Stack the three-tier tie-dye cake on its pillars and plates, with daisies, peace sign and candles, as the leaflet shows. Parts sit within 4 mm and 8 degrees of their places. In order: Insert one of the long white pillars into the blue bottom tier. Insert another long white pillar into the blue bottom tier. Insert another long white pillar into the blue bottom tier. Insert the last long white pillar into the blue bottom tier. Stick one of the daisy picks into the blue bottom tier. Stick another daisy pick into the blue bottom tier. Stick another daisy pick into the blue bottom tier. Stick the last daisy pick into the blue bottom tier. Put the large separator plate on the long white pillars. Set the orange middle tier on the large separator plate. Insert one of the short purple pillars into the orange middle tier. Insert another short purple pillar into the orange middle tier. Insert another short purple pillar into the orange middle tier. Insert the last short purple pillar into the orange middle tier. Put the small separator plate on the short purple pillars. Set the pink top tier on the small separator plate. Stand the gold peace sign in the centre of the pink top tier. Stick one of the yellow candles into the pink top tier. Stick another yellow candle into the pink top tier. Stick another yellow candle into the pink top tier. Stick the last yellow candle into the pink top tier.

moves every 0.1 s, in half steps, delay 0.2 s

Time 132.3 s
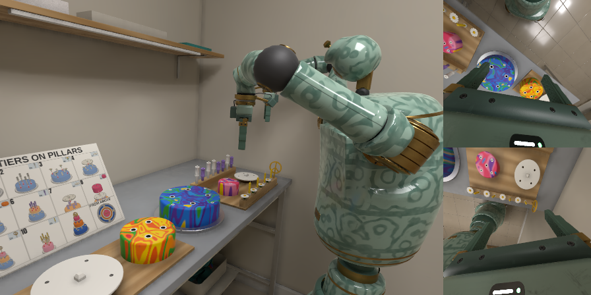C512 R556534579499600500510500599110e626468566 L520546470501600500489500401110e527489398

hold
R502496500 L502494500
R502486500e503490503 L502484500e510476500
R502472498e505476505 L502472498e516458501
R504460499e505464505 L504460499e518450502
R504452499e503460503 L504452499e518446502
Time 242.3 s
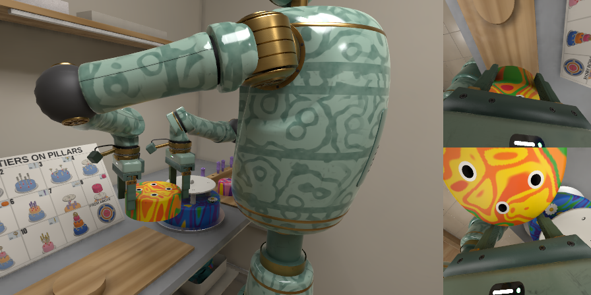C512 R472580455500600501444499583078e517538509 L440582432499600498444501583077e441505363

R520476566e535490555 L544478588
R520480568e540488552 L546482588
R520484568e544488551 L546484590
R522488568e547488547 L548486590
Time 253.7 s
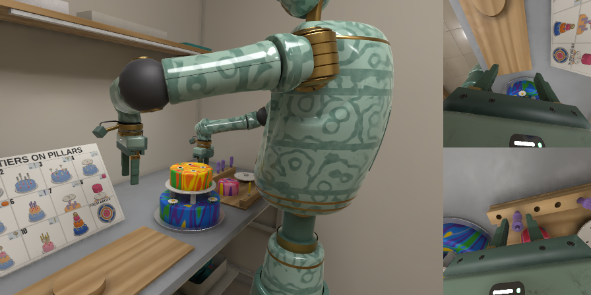C512 R483601566500600500551500586036e554530569 L439569440499600499444500583076e468501374

hold
R500500500500500500464
hold
hold
hold
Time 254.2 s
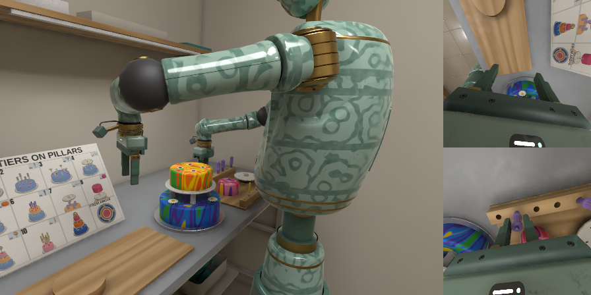C512 R483601567500600500551500586019e554529569 L439569440499600499444500583076e468501374

R500486498
R500462498
R500438500
R500422502
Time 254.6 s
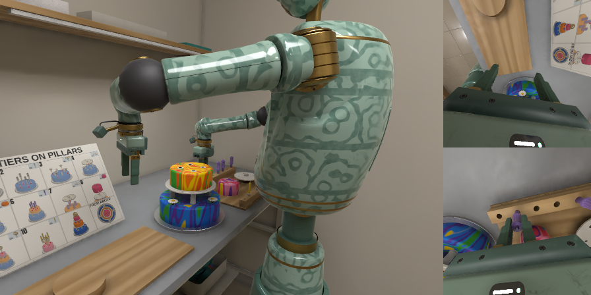C512 R483599566500600500551500586019e554529570 L439569440499600499444500583076e468501374

R498412498
R499408487
R494410472
R490416453
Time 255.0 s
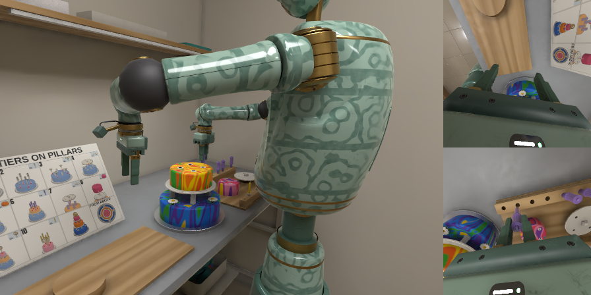C512 R483581566499600500551500586019e555522574 L439569440499600499444500583076e468501374

R485424437
R481434426
R479446418
R479454411
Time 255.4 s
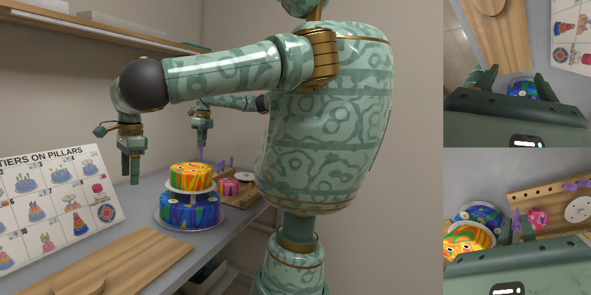C512 R481564555500600501551500586019e550516577 L439569440499600499444500583076e468501374

R479460409
R479466407e437494468
R479474407
R478480405
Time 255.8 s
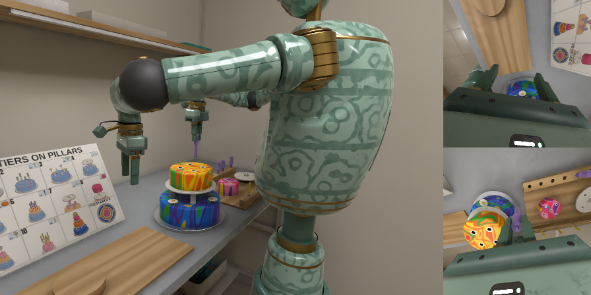C512 R476555536500600501551499586019e538512573 L439569440499600499444500583076e468501374

R478486405
R478492403e440498446
R479496407e445504443
R480500412e451504442
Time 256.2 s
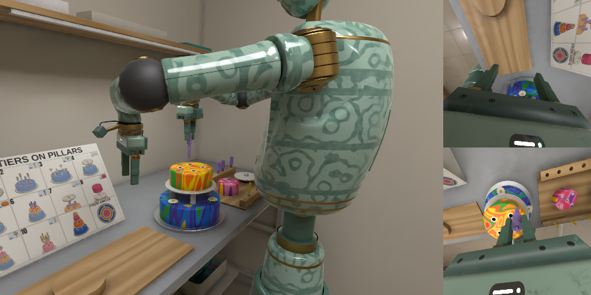C512 R471551515500600501551499586019e524510564 L439569440499600499444500583076e468501374

R483504427
R489508448
R494508472
hold
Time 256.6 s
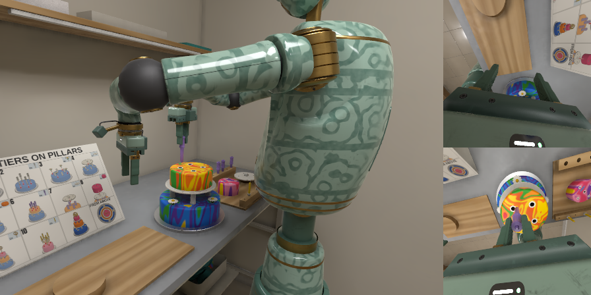C512 R466552498501600501551499586019e513511551 L439569440499600499444500583076e468500374

hold
R502500500
hold
R502504500
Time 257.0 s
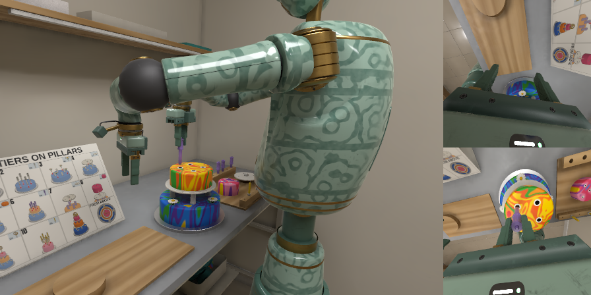C512 R466553496500600500551500586019e512511549 L439569440499600499444500583076e468501374

R504512501
R504518501
R502518500
R502522500
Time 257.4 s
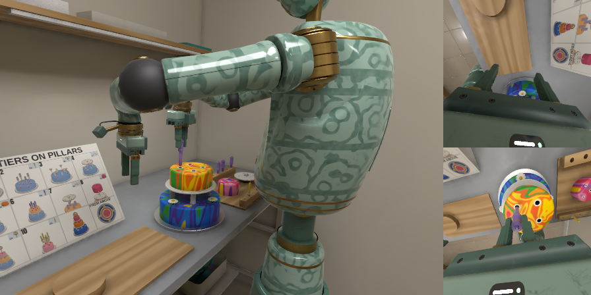C512 R466555496500600500551500586019e512512549 L439569440499600499444500583076e468501374

R502532500
R500542500e514538491
R500548498
R502542498
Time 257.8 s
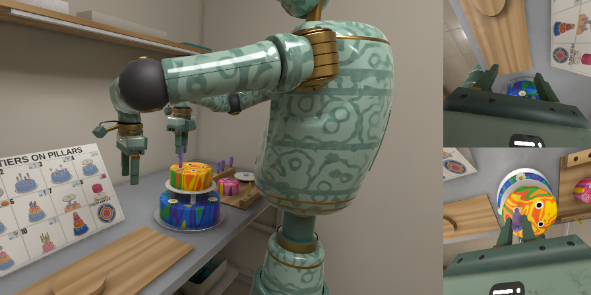C512 R466561496500600500551500586019e514516548 L439569440499600499444500583076e468501374

R502532498
R502518500
hold
hold
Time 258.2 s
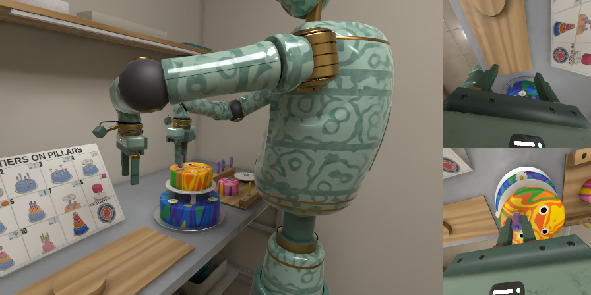C512 R466569496500600501551499586019e516523546 L439569440499600499444500583076e468501374

hold
R500498500500500500517
hold
hold
hold
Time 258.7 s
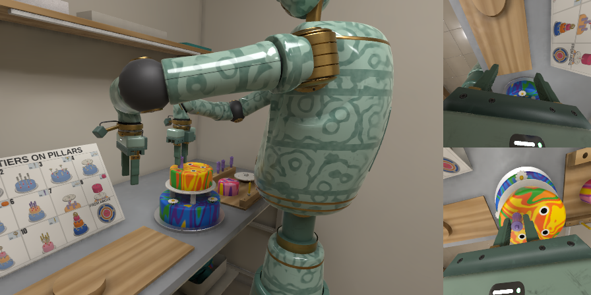C512 R466570496500600500551499586036e517524546 L439569440499600499444500583076e468501374

R502494498
R502482500
R500468500
R500458500
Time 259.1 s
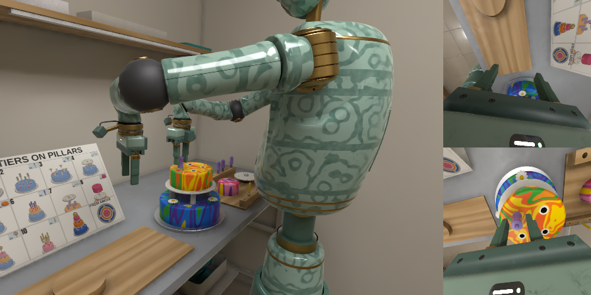C512 R466569496500600500551499586036e516523546 L439569440499600499444500583076e468501374

R503448507
R508438520
R515436542e509460541
R524444567e529466555
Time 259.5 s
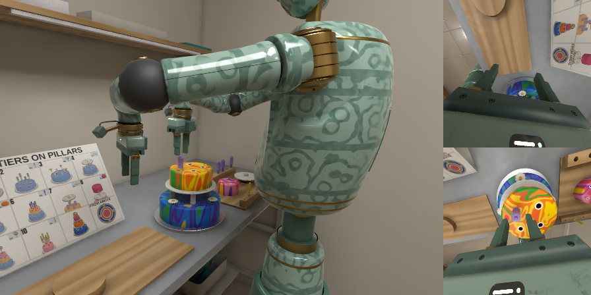C512 R466559497500600500551500586036e514517548 L439569440499600499444500583076e468501374

R531464585e545476565
R533488593e558490564
R534506596e569504560
R532518595e572510553
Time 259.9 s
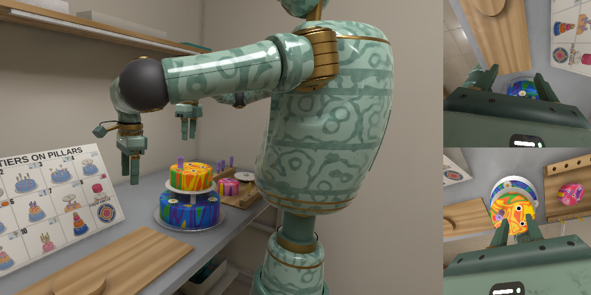C512 R472549512499600500551500586036e520510560 L439569440499600499444500583076e468501374

R533528593e572514545
R533532593e572514536
R533534591
R531538591
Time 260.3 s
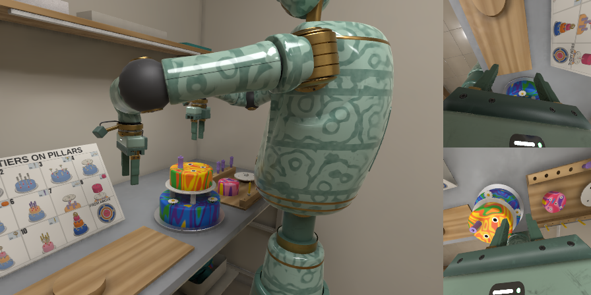C512 R479553532500600500550500586036e535512572 L439569440499600499444500583076e468501374

R532540589
R532542589
R530544586
R530544586
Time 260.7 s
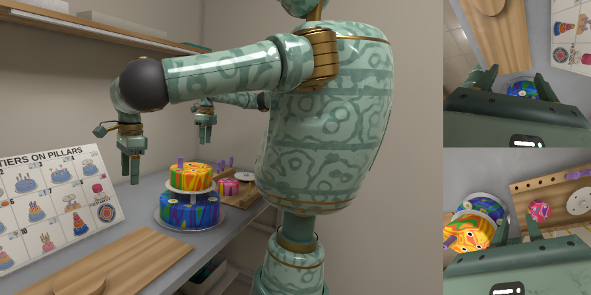C512 R486562552500600500551500586036e551513578 L439569440499600499444500583076e468501374

R530544586e549502509
R531546585e542504505
R532548587
R531548585
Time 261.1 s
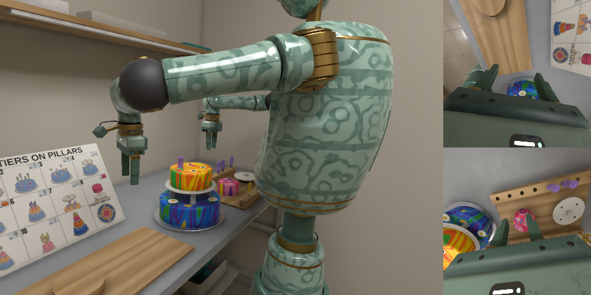C512 R493572571500600500551500586036e563513581 L439569440499600499444500583076e468501374

R529548580
R526548575
R521542562
R515532542
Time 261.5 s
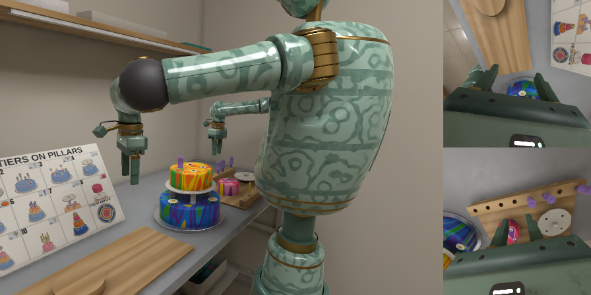C512 R499582589500600499551501586036e569513581 L439569440499600499444500583076e468501374

R510518521
R503506507
R500500500
hold
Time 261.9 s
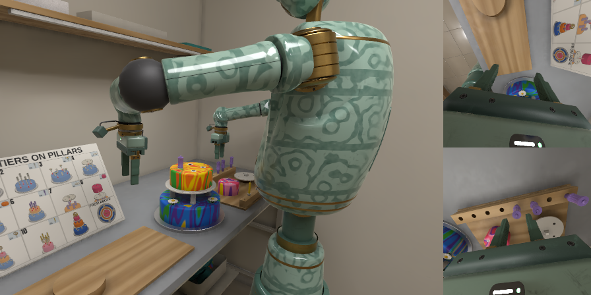C512 R502588598500600500551500586036e570515580 L439569440499600499444500583076e468501374

hold
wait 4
R498512498
R498526498
R500538498
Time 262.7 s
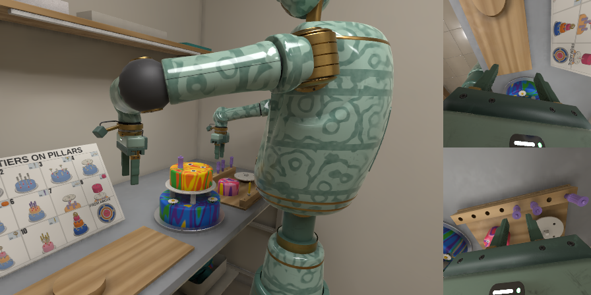C512 R502588597500600500551500586036e570515580 L439569440499600499444500583076e468501374

R500544498
R500540498
R500528500
R502514500
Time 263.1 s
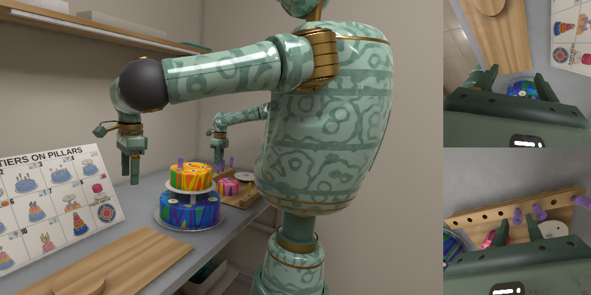C512 R502596597500600500551500586036e568519578 L439569440499600499444500583076e468501374

hold
hold
hold
R500500498500500500464
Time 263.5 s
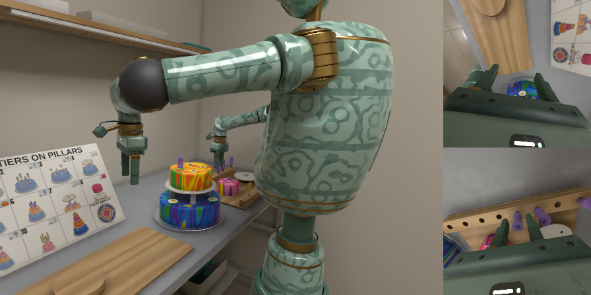C512 R502600597500600500551500586036e567521577 L439569440499600499444500583076e468501374

hold
hold
hold
R500486500
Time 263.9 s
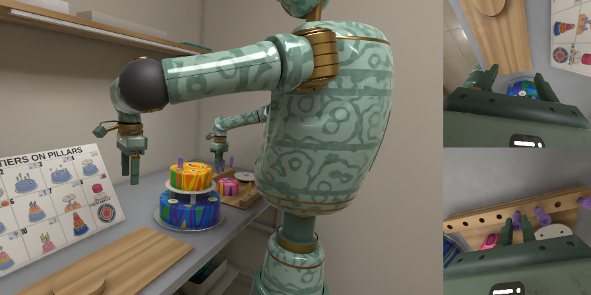C512 R502600597500600500551500586019e567521577 L439569440499600499444500583076e468501374

R500462500
R500438502
R500422500
R499412494
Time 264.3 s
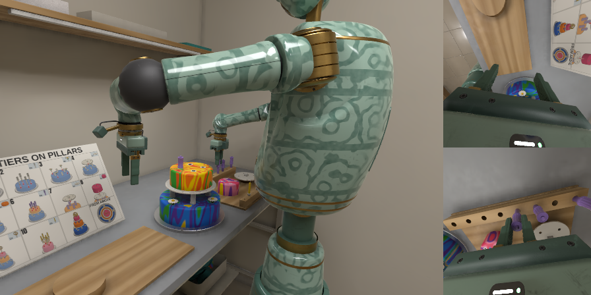C512 R502595597499600500551500586019e568520578 L439569440499600499444500583076e468501374

R496408483
R494412464
R488418444
R484426431
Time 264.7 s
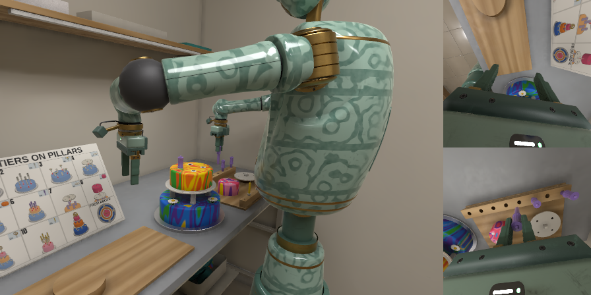C512 R501576594499600500551500586019e571510582 L439569440499600499444500583076e468501374

R485436421
R484442417
R482442416
R482444414
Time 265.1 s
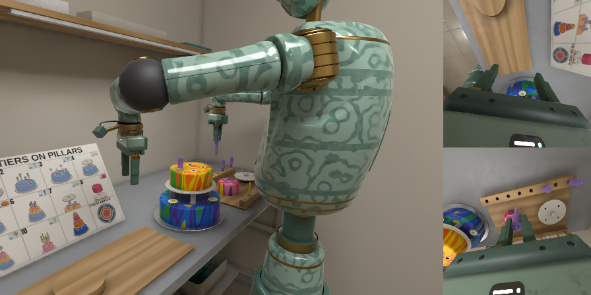C512 R498561579500600501551500586019e571505584 L439569440499600499444500583076e468501374

R482448412
R481450410
R481452410
R481454410
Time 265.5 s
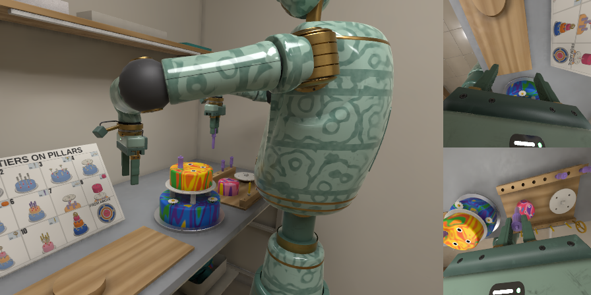C512 R494550560500600501551500586019e563505584 L439569440499600499444500583076e468501374

R481458408
R482464406e427492476
R482470404e424492471
R483476402e422490464
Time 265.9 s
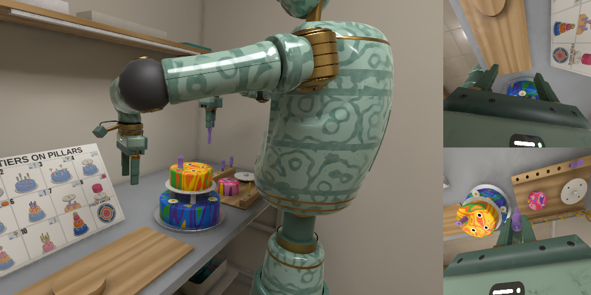C512 R490540540500600501551500586019e549503581 L439569440499600499444500583076e468501374

R481484400e421490458
R481494402e426496453
R481506402e428502445
R482518404e435512441
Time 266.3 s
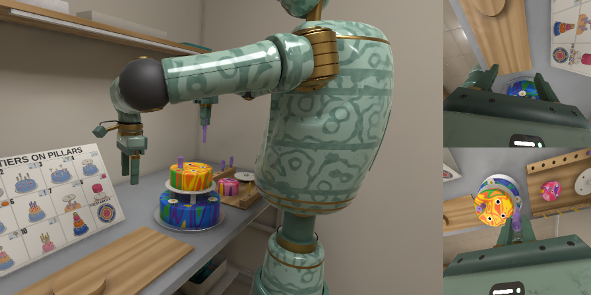C512 R485536519500600501551499586019e532500573 L439569440499600499444500583076e468500374

R482530406e444526437
R484542415e456538437
R486552425498500502500e470546442
R492550445e485546456
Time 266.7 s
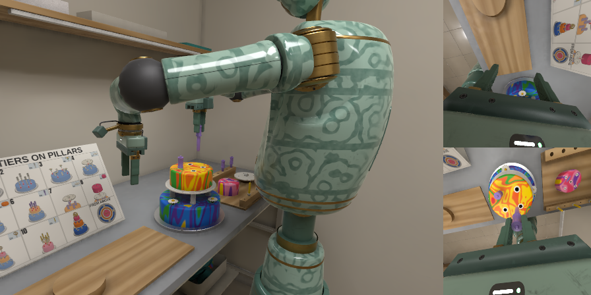C512 R481541498501600501551499586019e517503560 L439569440499600499444500583076e468500374

R495542468
R499528487
R501512496
hold
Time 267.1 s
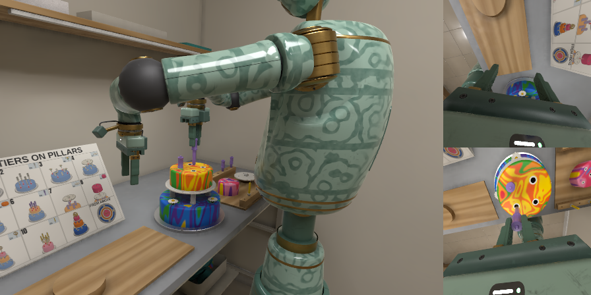C512 R479551488500600500551499586019e512511550 L439569440499600499444500583076e468500374

hold
R500508500
R502518498
R502520498
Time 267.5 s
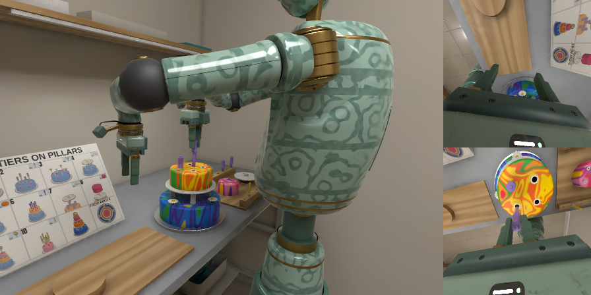C512 R479552488500600500551500586019e513513549 L439569440499600499444500583076e468500374

R502520500
R500528500
R500538500e516536493
R502544500e520544492
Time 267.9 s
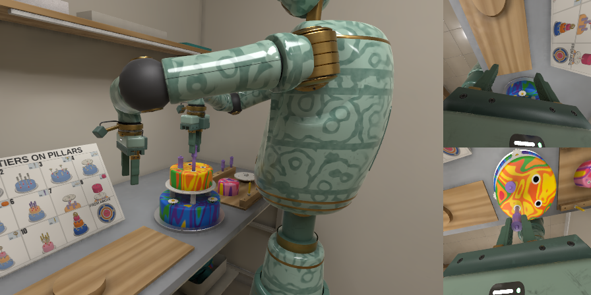C512 R479557488500600500551500586019e514516549 L439569440499600499444500583076e468500374

R502548500
R502538498
R502524498
R500512500
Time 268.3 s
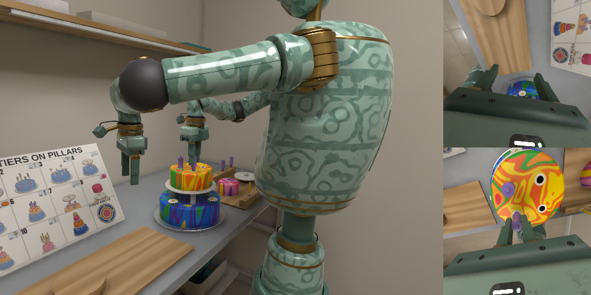C512 R479567488501600500551499586019e518524547 L439569440499600499444500583076e468501374

R500504500
hold
hold
hold
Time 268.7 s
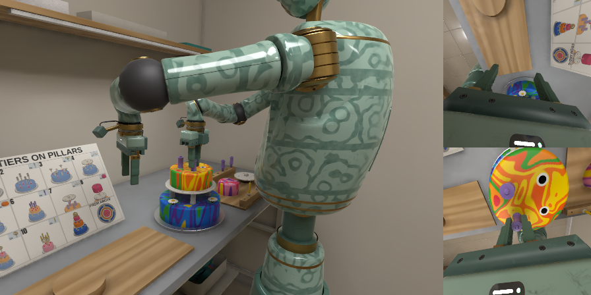C512 R479570488500600500551500586019e519526546 L439569440499600499444500583076e468501374

R502498500500500500517
hold
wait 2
R500494500
R500482500
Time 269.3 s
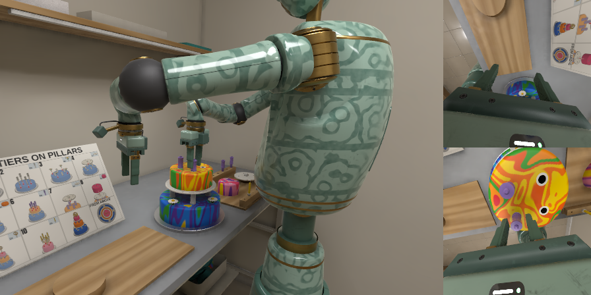C512 R479570488500600500551500586036e519526546 L439569440499600499444500583076e468501374

R502468500
R502458500
R503450507
R505436522e491456525
